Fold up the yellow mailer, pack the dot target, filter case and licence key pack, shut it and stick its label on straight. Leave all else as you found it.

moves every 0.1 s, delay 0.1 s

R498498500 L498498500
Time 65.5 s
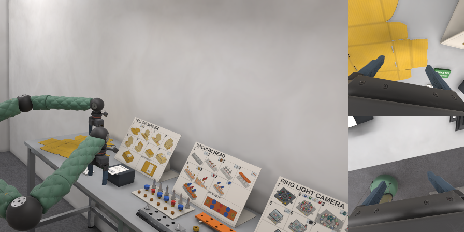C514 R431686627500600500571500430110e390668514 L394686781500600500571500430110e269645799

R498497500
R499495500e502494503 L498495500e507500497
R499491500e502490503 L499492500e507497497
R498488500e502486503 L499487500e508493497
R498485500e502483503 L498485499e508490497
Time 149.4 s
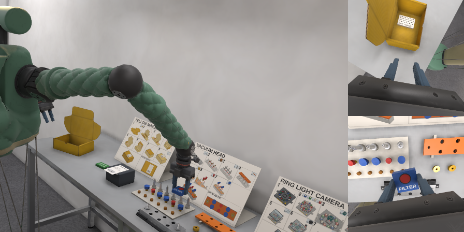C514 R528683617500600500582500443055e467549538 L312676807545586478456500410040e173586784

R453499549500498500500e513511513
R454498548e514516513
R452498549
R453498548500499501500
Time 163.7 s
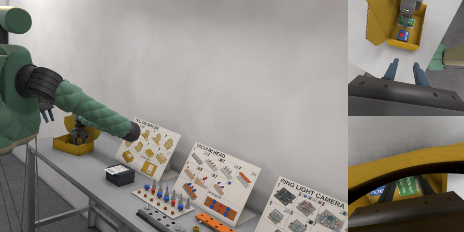C514 R367711788501600500590500456057e457644700 L312676807545586478456500410040e173585783

R499447496500500501489
R498433494501497501500e508474511
R497436490501492501500e509472511
R495437485503484501500
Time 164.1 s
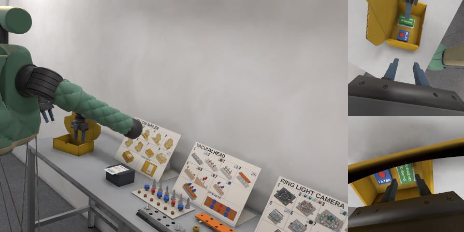C514 R366695787500600501590501457046e460638702 L312676807545586478456500410040e173585783

R492441481504477502500
R492449483505474502500
R494454490505474502500 L504501497
R496457498506470502500 L522511490
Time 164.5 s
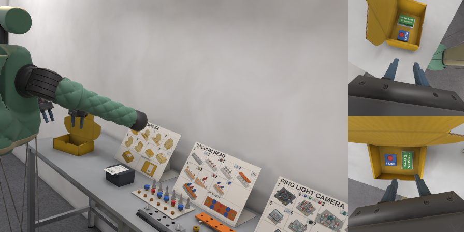C514 R363671781497600507599504485046e466627703 L312676807545586478456500410040e173585783

R497457505506467502500e507473506 L541523482e540511530
R499461509506467503500e506474506 L553529476500501501500
R500465511506469503500 L550527478
R500467512507469503500 L532517484
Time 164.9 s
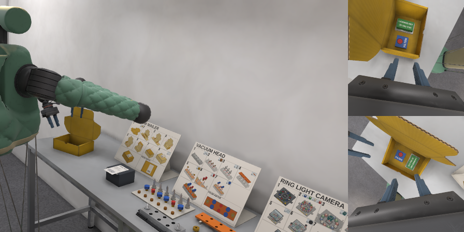C514 R362654783490599512595506529046e470616704 L325684801545587478456500410040e185588792

R500466513507468503500
R502474518506470502500
R507483525506471502500 L498497498
R515496537506472502500
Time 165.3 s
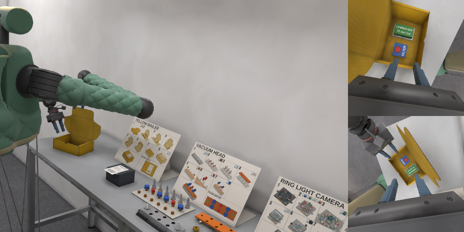C514 R363642790480597515573504569046e471609705 L333689797544587478455500410040e192591796

R521505542506474503500
R516506530504483502500
R508502511
hold
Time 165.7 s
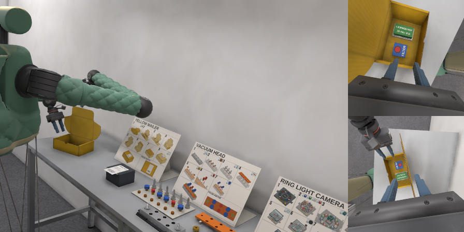C514 R369642804472595513545501589046e470610706 L333689797545587477455500410040e193592796

hold
R499498497
hold
hold
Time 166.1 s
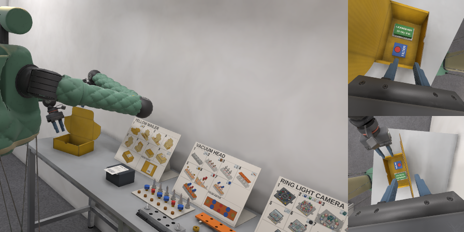C514 R369642804473595514544500590046e470610706 L333688797545587478455500410040e192591796

R501500499
hold
R500499498
hold
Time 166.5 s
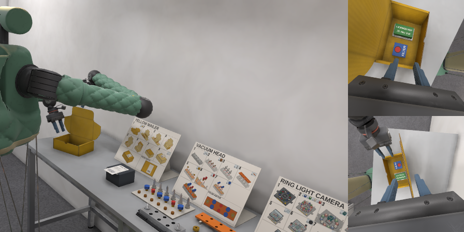C514 R369642805473595513544500590046e470610706 L333689797545587478455500410040e193591796

hold
R501513500e496506502 L500511498
R501528502499499501500e495512501 L500523499
R501534501e494517500 L500524499
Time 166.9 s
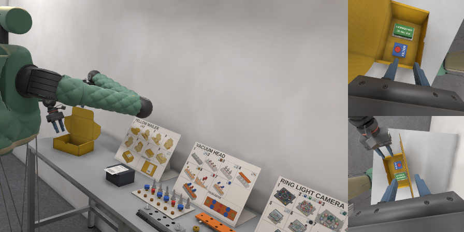C514 R369644805473595514544500590046e470610706 L333690797545587478455500410040e193592796

R501527499499500501460 L500515500
R501515498500501500460 L500507499
R501505498500500500460
R500499499500500500473
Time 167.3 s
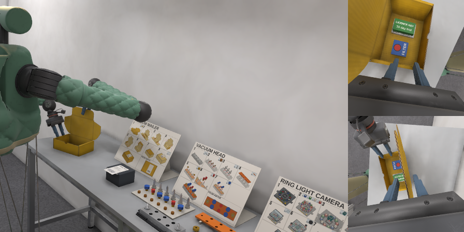C514 R369656805472595512544502590027e469615705 L333696797545586477455500411039e194595796

R500499500
hold
hold
hold
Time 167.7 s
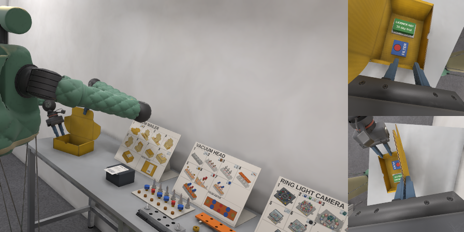C514 R369656805472595512544502590002e469616705 L333696797545586477455500411039e194595796

R500499499502500499500
R500500498512500495500
R500501498523500490500
R500502498528500487500
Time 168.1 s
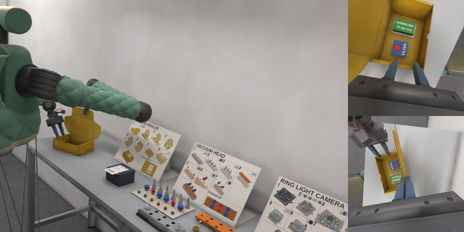C514 R369656805476595522544491589002e470615704 L333696797545586477455500411039e194595796

R500503498530500486500
R500504499529500486500
R500504500529500486500
R500505500529500487500
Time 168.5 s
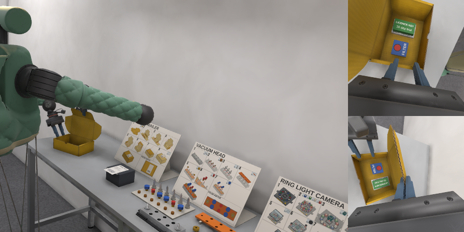C514 R369657804494581558538448576002e473618698 L333696797545586477455500411039e194595796

R501506501529500487500 L499507498
R501507501528500487500
R501507502528500487500e494527489
R501507502528500487500e493527490
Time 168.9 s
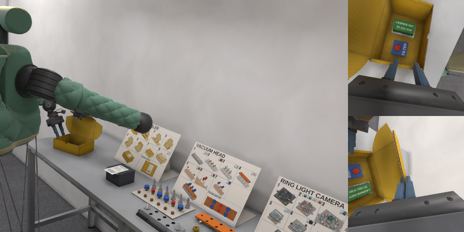C514 R369659805508550586524415547002e473628693 L333696797546586477455500411039e194595796

R502507503527500487500e491528490
R502508503527500487500e490529490
R503508504528501487500e488527493
R503508504528501487500e486524497
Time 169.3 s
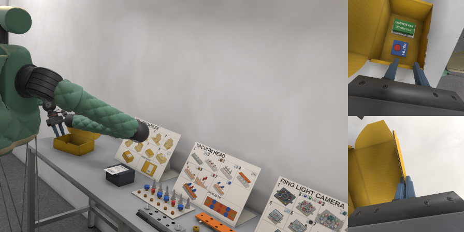C514 R370662806513510599505401509002e470639687 L333696797546586478456500410039e194595796

R503507504526501488518e486520500
R502504502516501492500e490512502
Re494505503
hold
